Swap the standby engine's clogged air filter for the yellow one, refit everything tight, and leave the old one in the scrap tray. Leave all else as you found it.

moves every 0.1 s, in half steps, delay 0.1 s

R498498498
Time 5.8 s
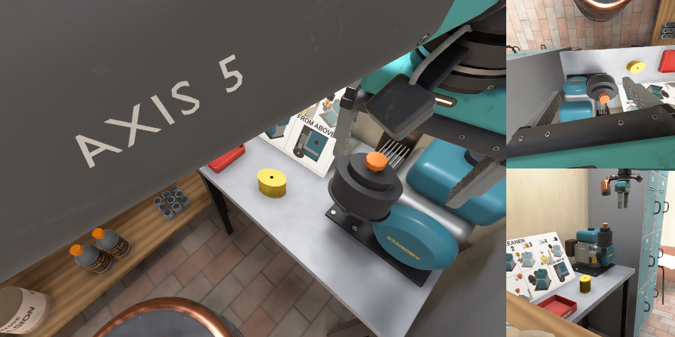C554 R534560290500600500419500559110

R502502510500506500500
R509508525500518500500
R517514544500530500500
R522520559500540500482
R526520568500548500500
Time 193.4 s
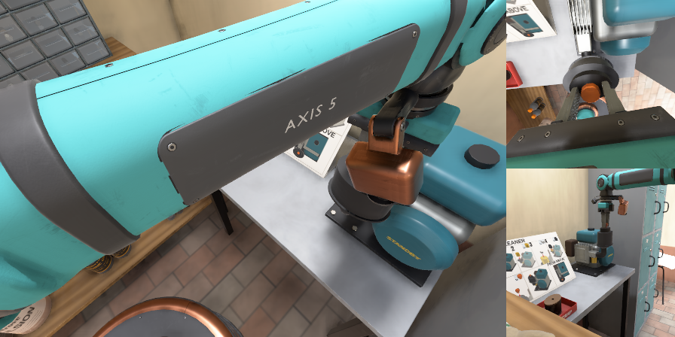C554 R543586311499600500578500438041

R496498499502438498500
R496498501502396500500
R498498500500366500500
R498498500500354500500
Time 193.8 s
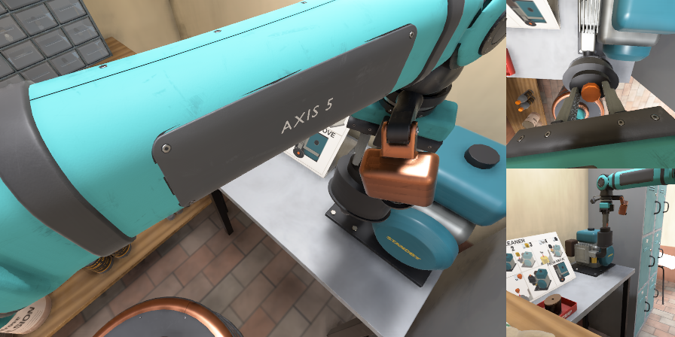C554 R543586311500600500594500466041

R498498500500350500500
R498496498500350500500
R498496498500350500500
R498496498502350498500
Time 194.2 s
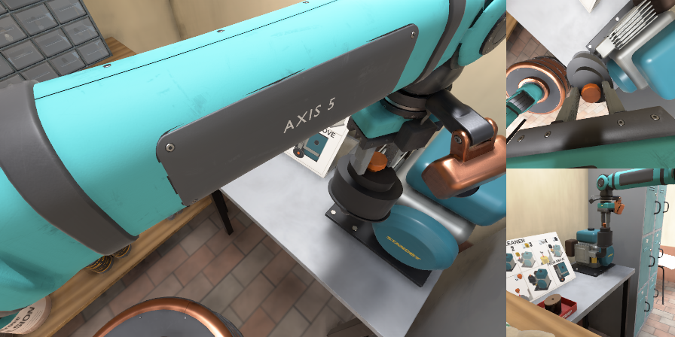C554 R543586311499600500590501544041

R498498500502350500500
R496498499502350500500
R498498498500350500500
R498498498500350500500
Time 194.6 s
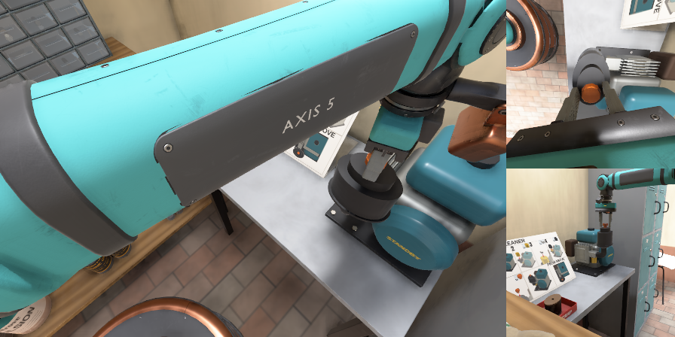C554 R543586311500600500530500595041

R498496498502350500500
R498496500502350500500
R498496500502350500500
R498498500500350500500
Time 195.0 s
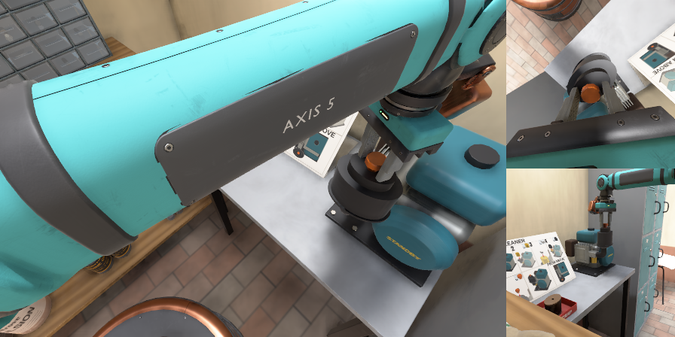C554 R543586311500600500452500588041

R498498498500350500500
R498498498500350500500
R498496498500350500500
R498496498500350500500
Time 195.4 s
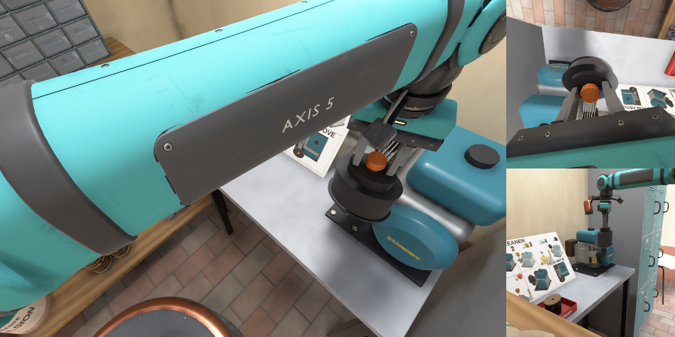C554 R543586311500600500403500526041

R498496500500350500500
R498498500500350502500
R498498500500350502500
R498498498500350502500
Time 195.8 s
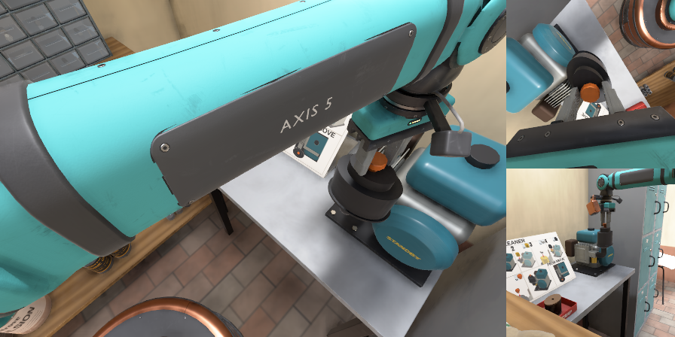C554 R543586311500600500414500448041

R498498498500350500500
R496496499500348500500
R496496499500348500500
R498498500500370500500
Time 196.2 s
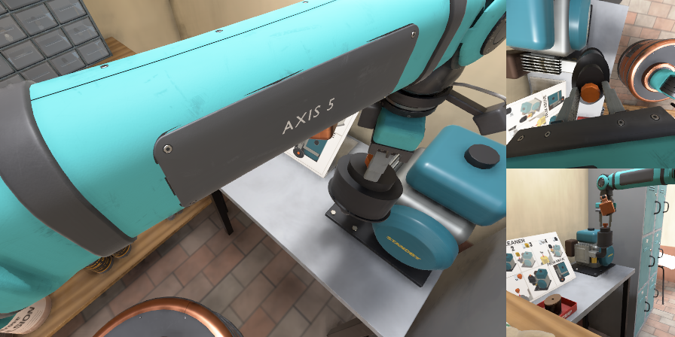C554 R543586311500600500478500402041

R498498500500412500500
hold
hold
R498496498500496500477
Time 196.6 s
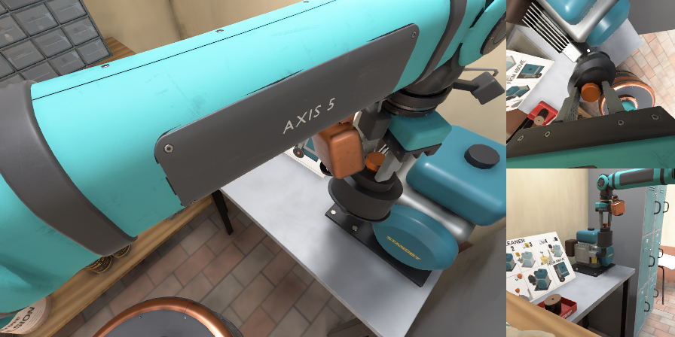C554 R543586312500600500526500403041

hold
hold
hold
R498498498500520500500
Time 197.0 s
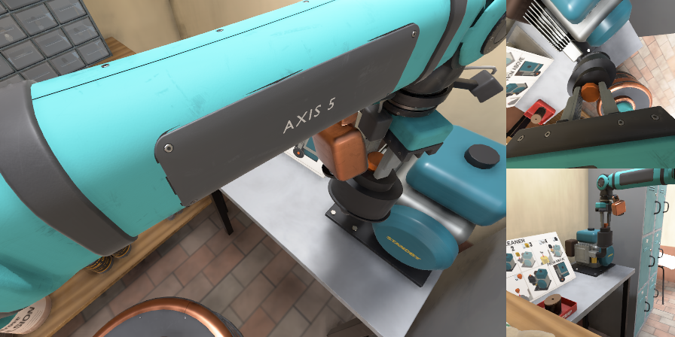C554 R543586311500600500527500404030

R498498498500564500500
R498498498500606500500
R498498498500636500500
R498498498500646500500
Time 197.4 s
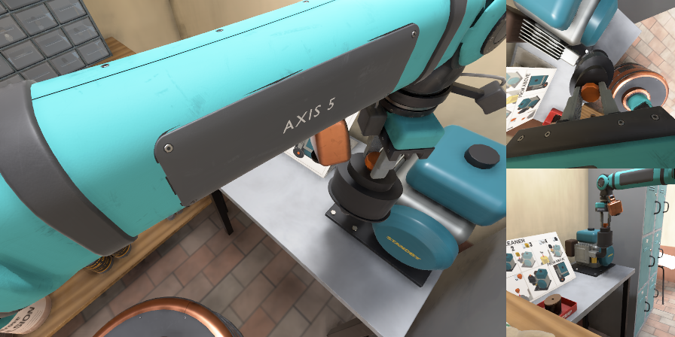C554 R543586311500600500484500401030

R498498498500650500500
R498498498500652500500
R498498498500652500500
R496498499500652500500
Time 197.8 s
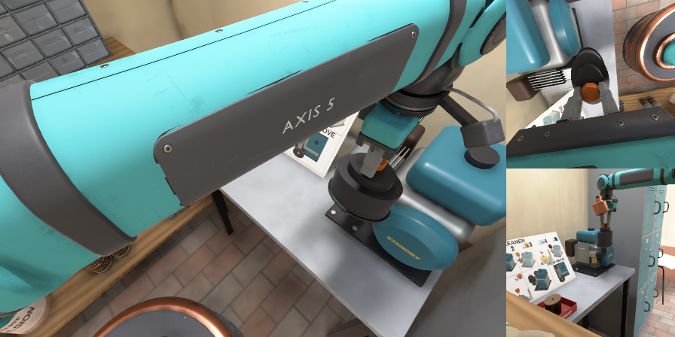C554 R543586312500600500417500444030

R496498499500652500500
R496498499500652500500
R495498497500652500500
R495498497500652500500
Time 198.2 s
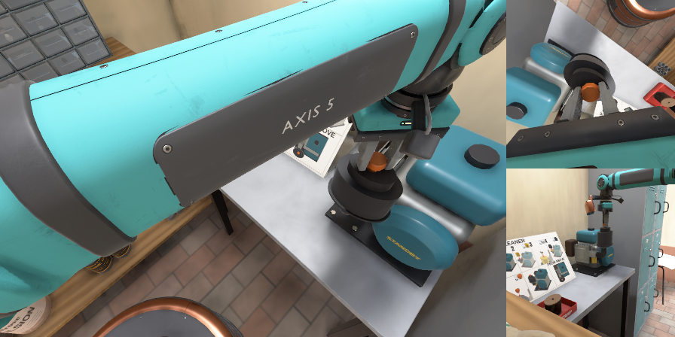C554 R543586312500600500402500522030

R495498497500652500500
R495500497500654500500
R495500497500654500500
R496500499500652500500
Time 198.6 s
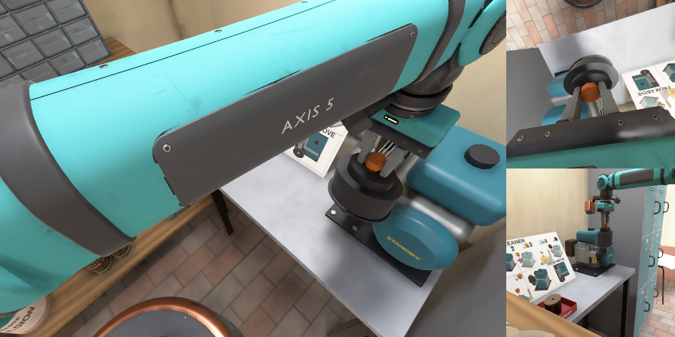C554 R543586312501600500450500586030

R496500499500652500500
R494500499500642502500
R494500499500622500500
R494500499500596500500
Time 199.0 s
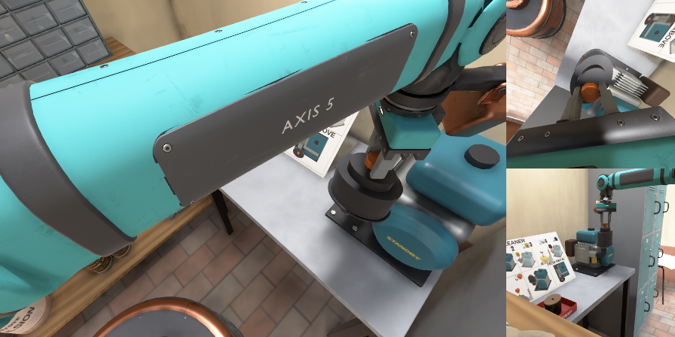C554 R543586311501600500524500597030

R494500499500572500500
R494500499500550500500
hold
hold
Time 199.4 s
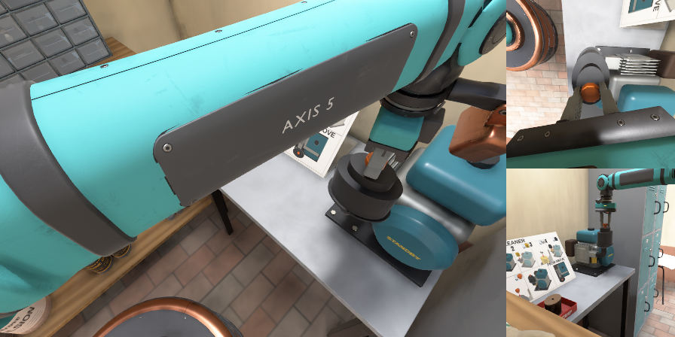C554 R543586311501600500553500585030

hold
hold
hold
R498498500500500500500
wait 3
R496498501500500500517
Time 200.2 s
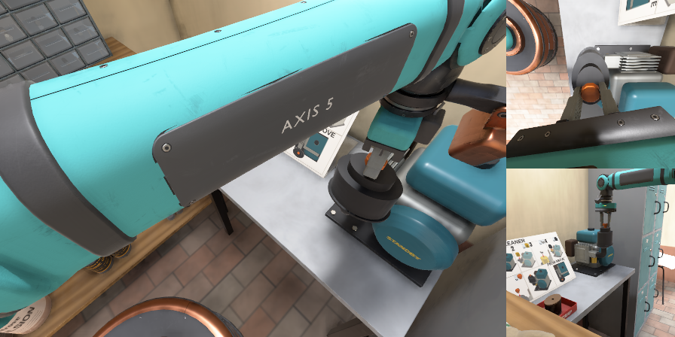C554 R543586311501600500554500584030

hold
hold
R498496498
R498492498
R496476499500502500500
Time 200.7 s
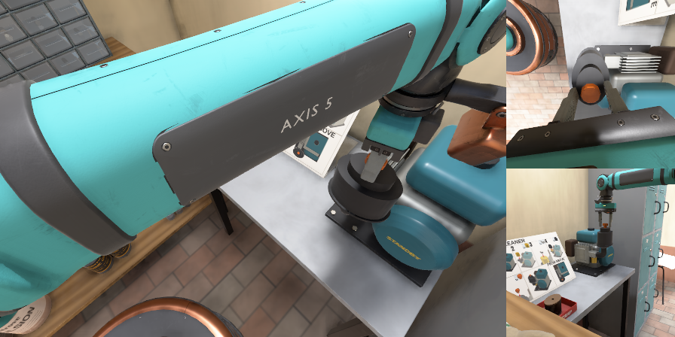C554 R543586311501600500555500584047

R496454499500498498500
R498428498494488491500
R502410498490478482500
R505398497485470475500
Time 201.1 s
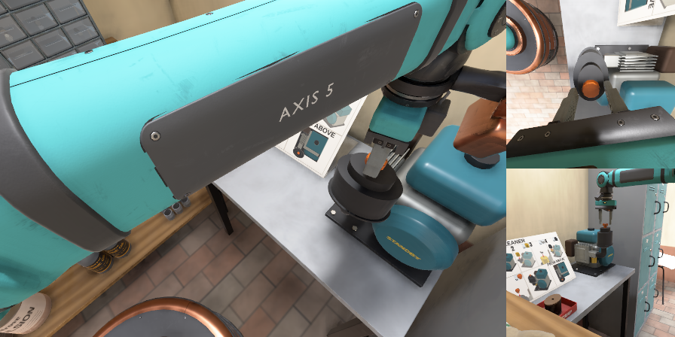C554 R543580311503600499552500585047

R505394497483464469504
R508392498485462466500
R506398499487464466500
R501416496490468471503
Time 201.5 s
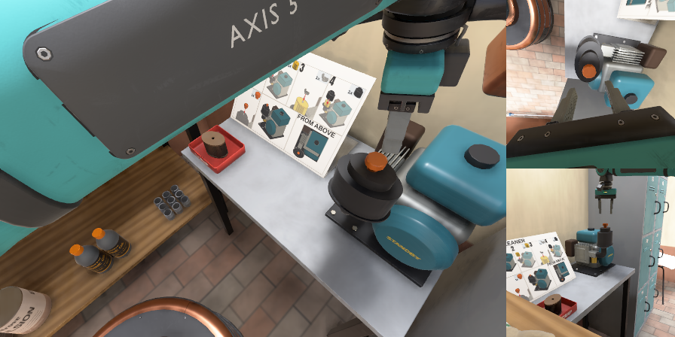C554 R545564311519598493536500593051

R489442488491472475507
R471478479493472475500
R455510468494472471505
R441528459495468466500
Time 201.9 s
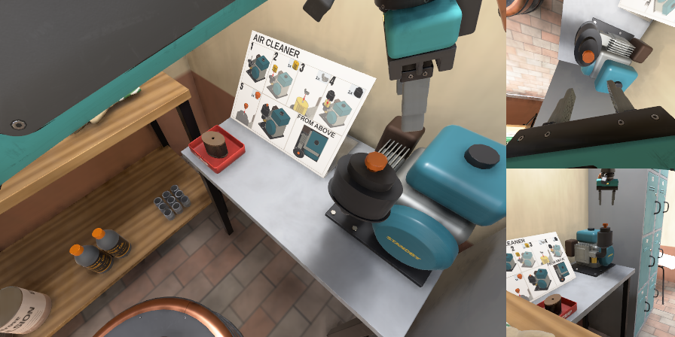C554 R543556309534594493520500598063

R432536455497464464505
R427534453497462464500
R425530452499462464500
R423522450501462463500
